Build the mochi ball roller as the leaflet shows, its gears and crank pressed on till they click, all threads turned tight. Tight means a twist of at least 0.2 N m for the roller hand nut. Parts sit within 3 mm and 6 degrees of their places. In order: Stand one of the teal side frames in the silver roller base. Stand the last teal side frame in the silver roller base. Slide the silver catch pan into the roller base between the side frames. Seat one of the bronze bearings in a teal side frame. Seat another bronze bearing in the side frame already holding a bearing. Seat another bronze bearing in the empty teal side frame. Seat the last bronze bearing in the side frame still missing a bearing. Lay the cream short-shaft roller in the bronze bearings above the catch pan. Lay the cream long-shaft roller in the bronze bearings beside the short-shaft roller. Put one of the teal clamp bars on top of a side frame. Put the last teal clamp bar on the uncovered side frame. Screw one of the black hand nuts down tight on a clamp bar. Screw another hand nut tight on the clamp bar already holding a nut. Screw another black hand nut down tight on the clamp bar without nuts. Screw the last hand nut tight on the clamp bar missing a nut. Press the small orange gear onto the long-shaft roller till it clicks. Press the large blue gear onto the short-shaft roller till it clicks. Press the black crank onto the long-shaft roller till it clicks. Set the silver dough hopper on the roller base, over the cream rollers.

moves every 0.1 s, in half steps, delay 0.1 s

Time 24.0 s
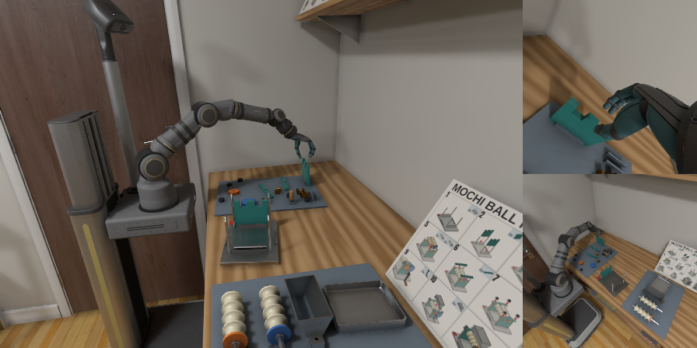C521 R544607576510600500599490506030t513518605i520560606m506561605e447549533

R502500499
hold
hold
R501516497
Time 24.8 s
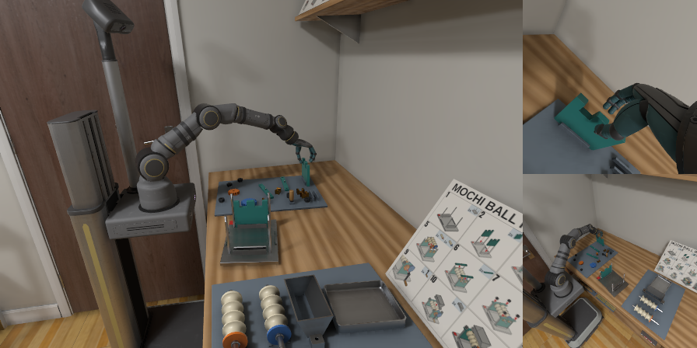C521 R545615576510599501599490508030t513518605i520560606m506561605e447550534

R501524497
hold
hold
hold
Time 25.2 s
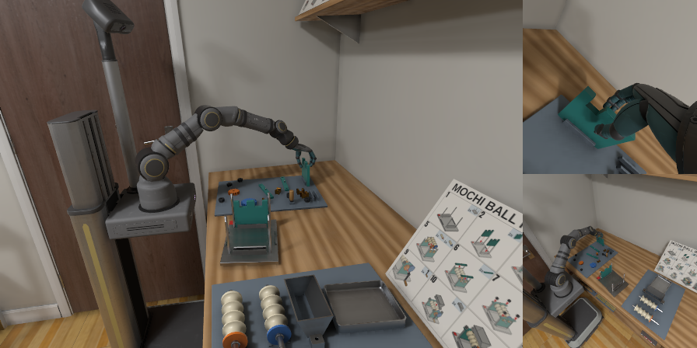C521 R545618576510599501599489508030t513518605i520560606m506561605e448552534

Rt500505500i500496500m500497500
Rt500507500i500493500m500495500
Rt500507500m500495500
Rt500506500i500493500m500495500
Rt500505500i500493500m500495500
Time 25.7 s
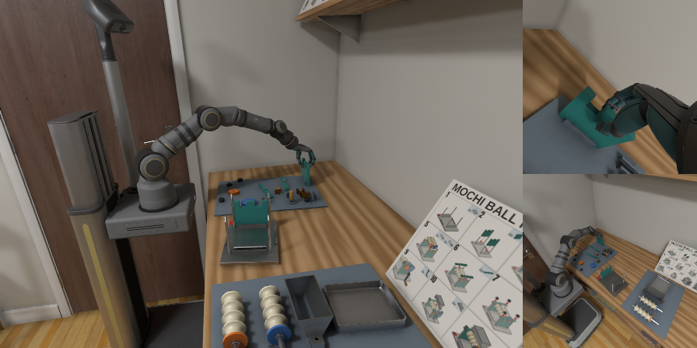C521 R545618576510599501599490508018t513524605i520554606m506556605e448551534

Rt500505500i500493500m500495500
Rt500506500i500493500m500495500
Rt500501499i499498499m500495500
Rm500495500
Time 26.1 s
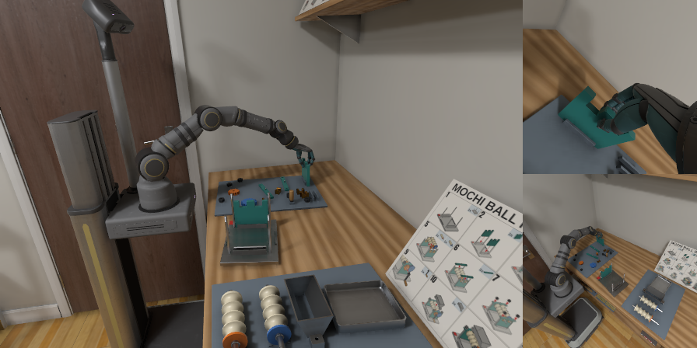C521 R545618576510599501599489508009t513527606i521549607m506550606e448551534

Rt500507498i499494498m500499499
Rt501514497i499491498m499497498
Rt502520494i498489497m499495497
Rt502521493i497488496m499493496
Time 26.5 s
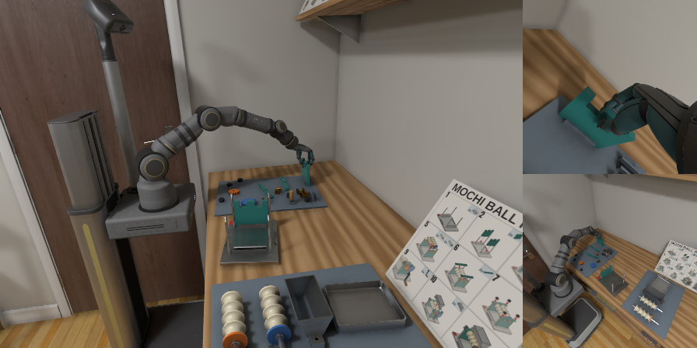C521 R545618576510599501599490508008t513528605i521548607m505549605e448551534

Ri497487495
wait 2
R499482498
R498466497
R497452488500502500500
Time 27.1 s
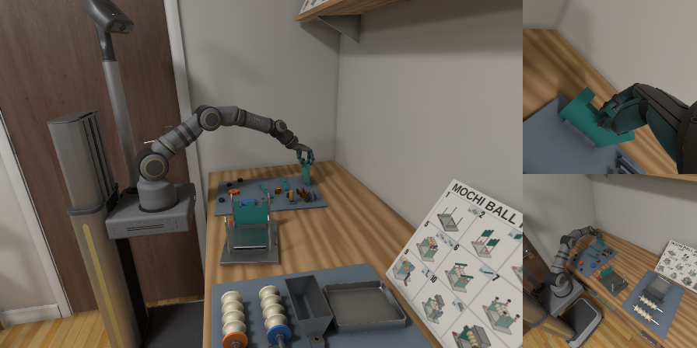C521 R545616576510599501599490508007t513529605i522547607m505548605e447551534

R492450474500506500500
R483446447498518501500
R476442422498530501500
R470440400498538504500
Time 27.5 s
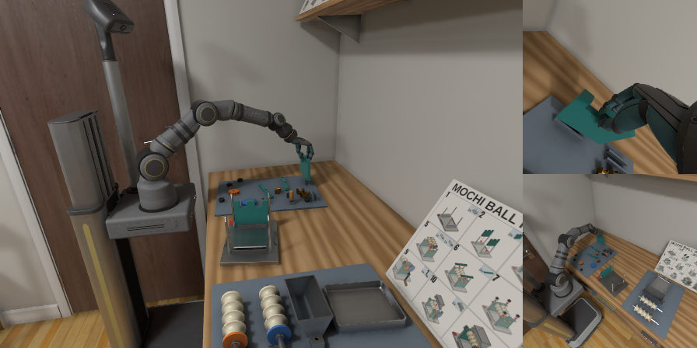C521 R542607568510600500599490498007t512529605i522547606m505549605e443543531

R466442388496542505500
R463444380497542506500
R461444377497542506500
R460446375499540505500
